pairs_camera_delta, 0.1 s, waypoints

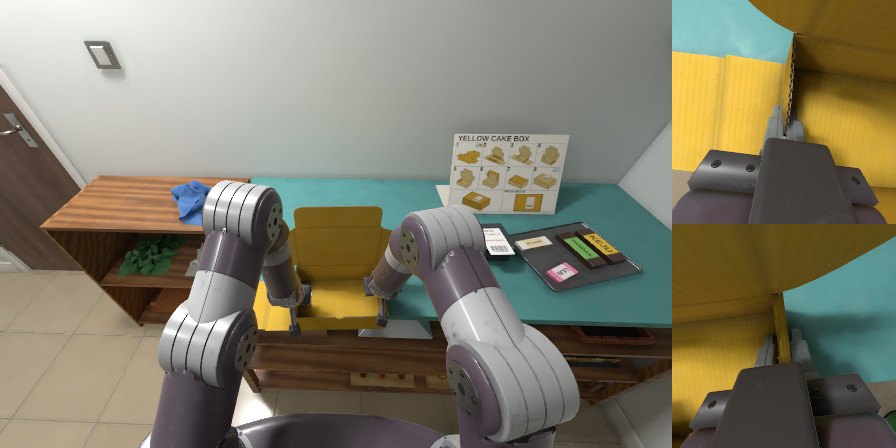R 130 189 841, 9 28 96, 99 -13 -5, 21. L -111 215 825, 0 32 95, 100 2 -1, 7. Base. Camera 1544, 0 -73 -69

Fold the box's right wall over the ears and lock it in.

R: position x=-1 y=+10 z=+7 rotation rx=+0.7 ry=+0.5 rz=-0.7 grip=-2 | L: position x=+0 y=+5 z=+4 rotation rx=+0.6 ry=-0.2 rz=+0.2 grip=-7 | base forward=+0 left=+0 turn_left=+0.1
